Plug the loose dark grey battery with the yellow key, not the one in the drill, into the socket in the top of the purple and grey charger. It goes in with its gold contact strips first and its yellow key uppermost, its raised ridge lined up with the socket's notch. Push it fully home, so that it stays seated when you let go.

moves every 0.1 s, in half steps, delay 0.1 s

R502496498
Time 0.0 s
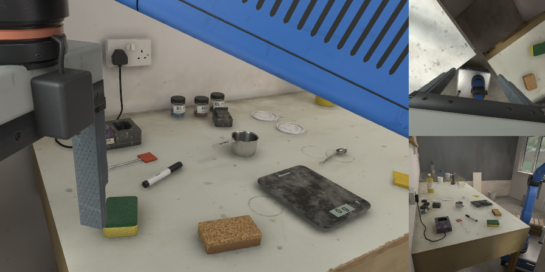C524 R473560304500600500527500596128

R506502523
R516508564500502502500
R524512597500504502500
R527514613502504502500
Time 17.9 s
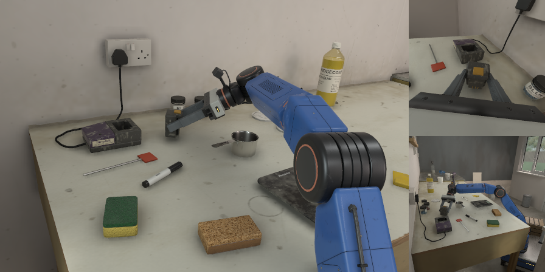C524 R481609506413550501501500600061

hold
R502494498
R502502498
R502508498498500500500
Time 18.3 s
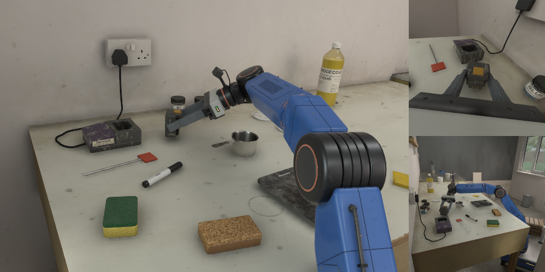C524 R481609506413550501501500600061

R502510498
R502506498500500500540
R502500498500500500540
R502496498500500500540
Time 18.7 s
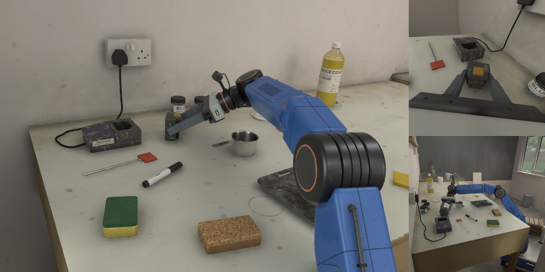C524 R481612506413550500501501600061

R502496498500500500540
R502496498502500500522
hold
hold
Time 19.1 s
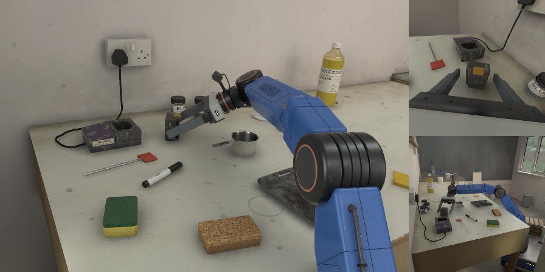C524 R481612506414550501501500600101

hold
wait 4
R504494499
hold
hold
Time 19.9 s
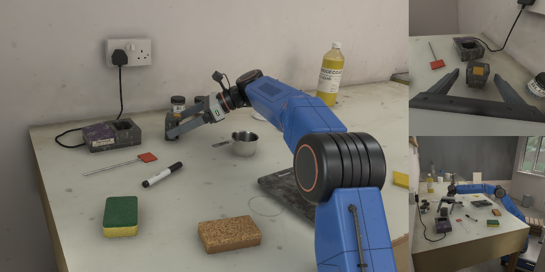C524 R482612506414550501501500600106

hold
R522470500500514498500
R543446500499530494500
R544434498499546492500
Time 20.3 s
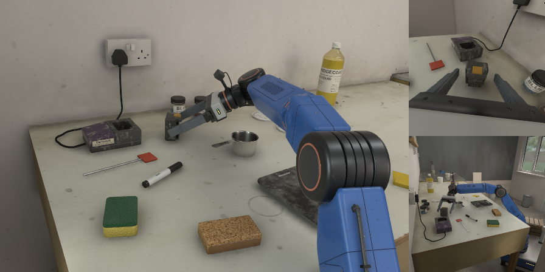C524 R485609507414551506508501600106

R526450499498556488500
R514462497495562487500
R505470495495564485500
R497476494493564487500
